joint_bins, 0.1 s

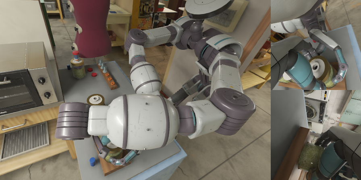R joints 122 -19 -111 78 -164 61 -152, 725 477 84, 91 -13 -39, 15 99 0, 79, tips 22 8 154, 34 108 154, 9 108 155. L joints 125 53 -96 63 123 -114 -126, 732 476 149, 0 0 -100, 79 61 0, 85, tips 22 -5 154, 34 -111 155, 9 -111 154. Torso joints 400. Camera 783 772 673, -27 -71 -64, -96 27 11

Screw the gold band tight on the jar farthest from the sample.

128 128 128 128 128 128 128 139 128 128 128 128 128 128 128 128 128 129 132 128 130 134 137 145 212 128 128 128 128 128 128 128 128 128 128
